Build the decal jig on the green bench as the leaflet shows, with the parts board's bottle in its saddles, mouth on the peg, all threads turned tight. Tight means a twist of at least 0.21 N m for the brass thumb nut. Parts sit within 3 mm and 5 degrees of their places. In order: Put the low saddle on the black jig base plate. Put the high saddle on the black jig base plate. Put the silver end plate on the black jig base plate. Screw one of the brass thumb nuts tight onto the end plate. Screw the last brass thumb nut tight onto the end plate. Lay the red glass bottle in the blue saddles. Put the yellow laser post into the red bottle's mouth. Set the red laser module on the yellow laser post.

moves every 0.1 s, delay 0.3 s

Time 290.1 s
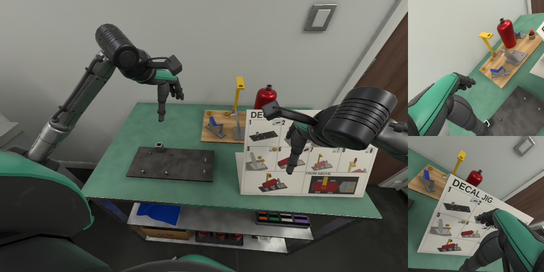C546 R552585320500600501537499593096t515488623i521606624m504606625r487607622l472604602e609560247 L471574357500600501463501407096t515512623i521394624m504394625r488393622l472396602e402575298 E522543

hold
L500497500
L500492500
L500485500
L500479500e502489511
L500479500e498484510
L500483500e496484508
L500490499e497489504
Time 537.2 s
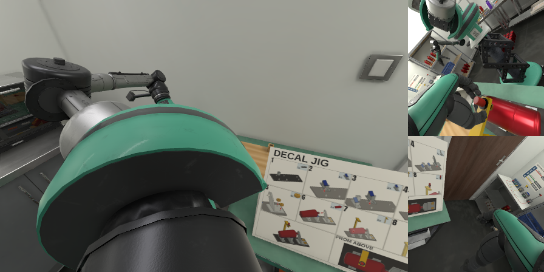C535 R600588238500600500597499524096t515488623i521606624m504606625r487607622l472604602e560592166 L465585376521597488468518593034t517479625i524431625m506430626r490459564l479461559e428523330 E576534

L500465500e502487497
L500474500e504483498
L500484500e505485499
L500493500500500499500e503492499
L500498500e501499500
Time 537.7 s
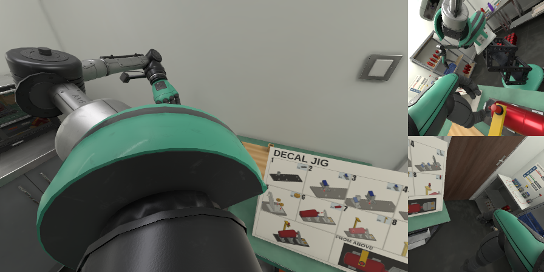C535 R600588238500600501597499524096t515488623i521606624m504606625r487607622l472604602e560592166 L465567376521597488468518593031t515476625i524431625m506430626r490459565l479461559e429517328 E576534

hold
hold
L500504499501500502500t500502500i500497501m500497500
L500508499502501504500
L501515498505501508500t500502500i500498500m500498500
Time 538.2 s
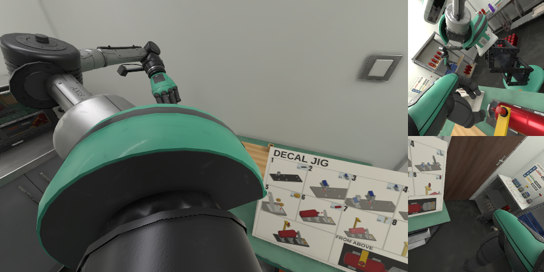C535 R600588238500600500597499524096t515488623i521606624m504606625r487607622l472604602e560592166 L465564376521597488468518593031t515476625i524431625m506430626r490459565l479461559e429515328 E576534

L501521497507501511500
L501524497507501511500
L501524498506502510500
L501521499504501507500
L500518499503500504500e501498501
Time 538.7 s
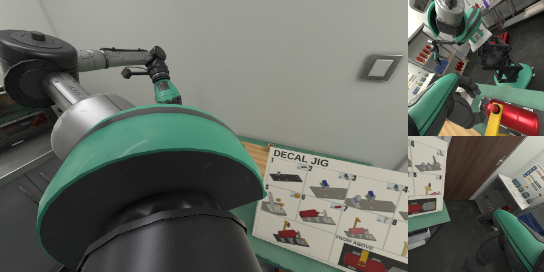C535 R600588238500600500597499524096t515488623i521606624m504606625r487607622l472604602e560592166 L465573375507600496468506595036t515478625i524428625m506427626r490459565l479461559e429514326 E576534

L500512499
L500507499
L500503500
L500501500
hold
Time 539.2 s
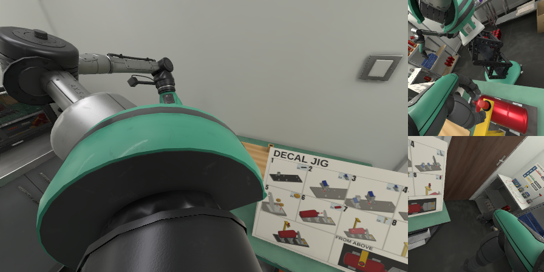C535 R600588238500600500597499524096t515488623i521606624m504606625r487607622l472604602e560592166 L465581375500600501469499595036t515478625i524428625m506427626r490459565l479461559e429514327 E576534

hold
L500502500t500498500m500501500
L500505500t500493499i500503500m500503499
L500508500t500497500i500502500m500503500
L500510500t500497500m500502500
L500509500t501493498i500504499m500504499r500500499l500499499
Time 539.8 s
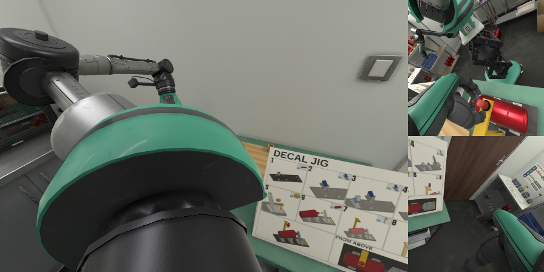C535 R600588238500600500597499524096t515488623i521606624m504606625r487607622l472604602e560592166 L465582375501600501469499595034t515477625i524428625m506428626r490459565l479461559e429514327 E576534

L500507500t500501500i500502500m500501500r500501501l500499500
Ll500500501
hold
hold
Lt500495500i500505500m500505500
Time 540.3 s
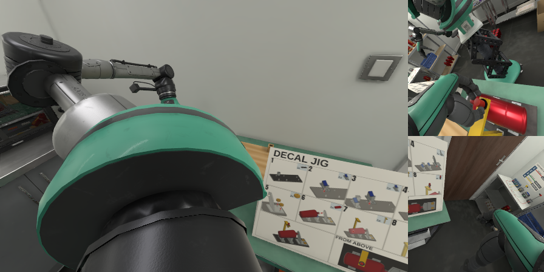C535 R600588238500600500597499524096t515488623i521606624m504606625r487607622l472604602e560592166 L465586375501600501469499595025t515472624i524432625m506432625r490460566l479461559e429516328 E576534

L500500500
Lt500495500i500505500m500505500
Lt500496500i500505500m500505500
Lt500496500i500505500m500505500
Lt500496500i500505500m500505500
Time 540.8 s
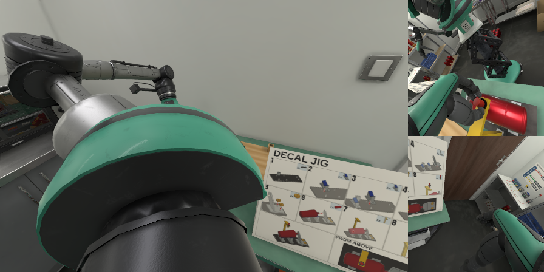C535 R600588238500600500597499524096t515488623i521606624m504606625r487607622l472604602e560592166 L465586375501600501469499595018t515470624i524437625m506436625r490460566l479461560e429516328 E576534

Lt500501500i500501500m500506500
Lt500496499i499502499m500502499r500500499l500500499
Lt501491497i499504498m500502498r500499498l500499498
Lt501490497r500500497l501500497
Lm500503498r500500497l501499497
Lt500492498i499505499m500504498r500500497
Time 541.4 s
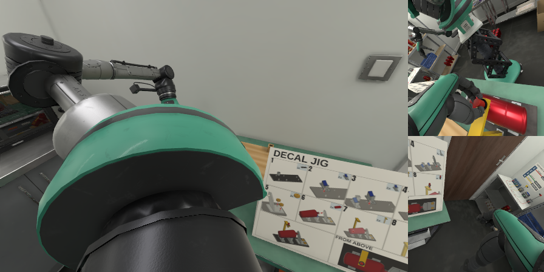C535 R600588238500600501597499524096t515488623i521606624m504606625r487607622l472604602e560592166 L465586375501600501469499595012t515468625i524441625m506442626r490460566l478461559e429516328 E576534

Lr500500497l501500498
Lt500492498r500500497l500500498
Ll500500498
L501500500t501491497m500505498r500499497l500500498
L502499501t501490497l500499498
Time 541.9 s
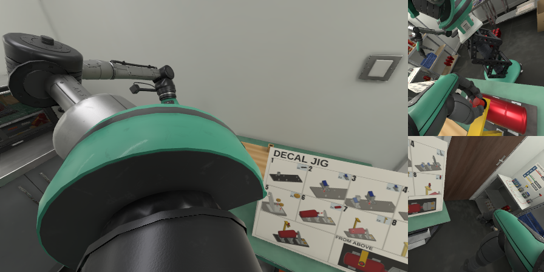C535 R600588238500600500597499524096t515488623i521606624m504606625r487607622l472604602e560592166 L465587375501600501469499595011t515467624i524441626m506441625r490460561l479460555e429516328 E576534

L503499501i499505498r500499498l500499498
Lm499505498r500499498
Ll500499499
Lt501490497r500499499l500499499
L500500499
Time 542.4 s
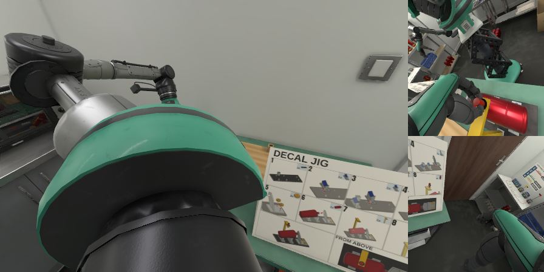C535 R600588238500600500597499524096t515488623i521606624m504606625r487607622l472604602e560592166 L466586375501600501469499595011t515467624i524441625m507441625r490459558l478459552e429516328 E576534

Lt501489497i499506498r500499499
Lr500499499
Lm500505498
hold
L500499500
L500498500
L500497500
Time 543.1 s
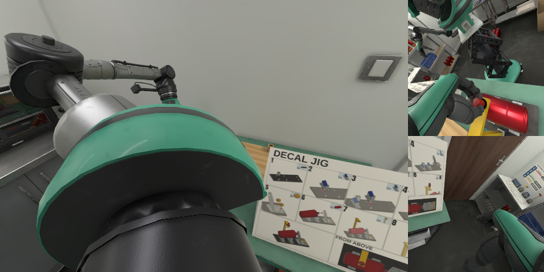C535 R600588238500600500597499524096t515488623i521606624m504606625r487607622l472604602e560592166 L466586375501600501469499595010t515466624i524441625m506441625r490457556l478458551e429516328 E576534

hold
hold
L500501500
L500502500
L500502499
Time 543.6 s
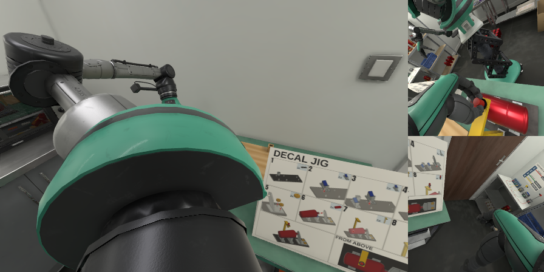C535 R600588238500600500597499524096t515488623i521606624m504606625r487607622l472604602e560592166 L466586375501600501469499595010t515466624i524441625m506441625r490457556l478458551e429516328 E576534

hold
hold
hold
Lt500494499i499503499m500503499
Lt500499500i500501500m500501500
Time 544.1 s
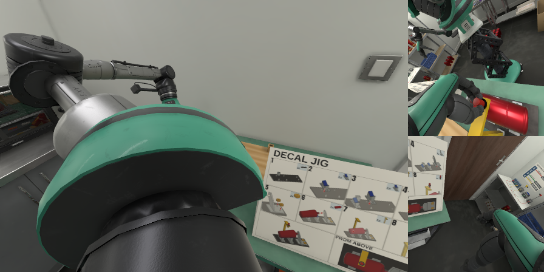C535 R600588238500600500597499524096t515488623i521606624m504606625r487607622l472604602e560592166 L466587375501600501469499595010t515466624i524441625m506441625r490457556l478458551e429516328 E576534

Lt500501500i500499500m500499500
Lt500501500i500498500m500498500
Lt500502500i500498500m500497500
Lt500503500i500497500m500497500
Lt500508500i500491500m500492500r500500503l500501503
Lt500508500i500491500m500491500r500501503
Lr500502507l501502506
Lr500501504l500501503
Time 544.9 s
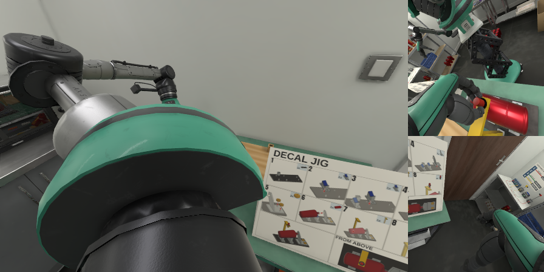C535 R600588238500600500597499524096t515488623i521606624m504606625r487607622l472604602e560592166 L466587375501600501469499595022t515472625i524436626m506435626r490457556l478458552e429516328 E576534

Lr500500504l500500503
Lr500500502l500500502
Lr500500502
Lr500500502
Ll501500501
L500498500r500501501
L500496500r500501501
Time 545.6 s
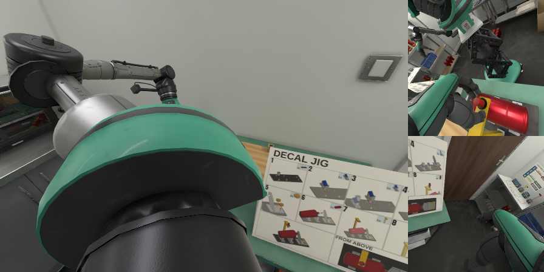C535 R600588238500600500597499524096t515488623i521606624m504606625r487607622l472604602e560592166 L466587375501600501469499595034t515478625i524429626m506429626r490459565l478460558e429516328 E576534

L500493500l500501501
L500487500
L500480500
L500472500
L500463500e502488495
L500462500e503487495
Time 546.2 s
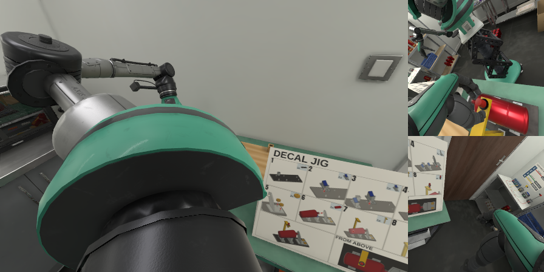C535 R600588238500600500597499524096t515488623i521606624m504606625r487607622l472604602e560592166 L466583375501600501469499595034t515478625i524429626m506429626r490460566l479461560e429514327 E576534

L500469500
L500481500
hold
L500498500
hold
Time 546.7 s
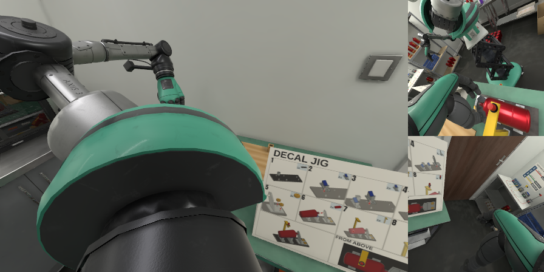C535 R600588238500600500597499524096t515488623i521606624m504606625r487607622l472604602e560592166 L465566375501600501469499595034t515478625i524429626m506429626r490460566l479461560e430510325 E576534

hold
hold
hold
hold
hold
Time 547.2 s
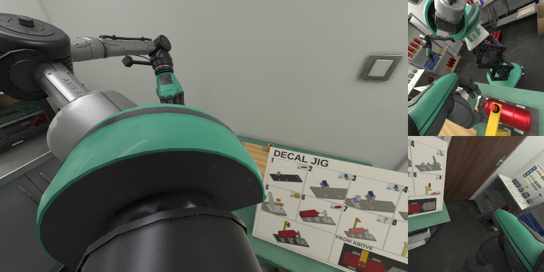C535 R600588238500600500597499524096t515488623i521606624m504606625r487607622l472604602e560592166 L466565375501600501469499595034t515478625i524429626m506429626r490460566l479461560e430510325 E576534

hold
hold
hold
hold
hold
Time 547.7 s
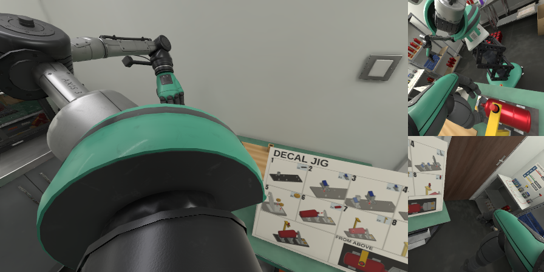C535 R600588238500600500597499524096t515488623i521606624m504606625r487607622l472604602e560592166 L466565375501600501469499595034t515478625i524429626m506429626r490460566l479461560e430510325 E576534

done
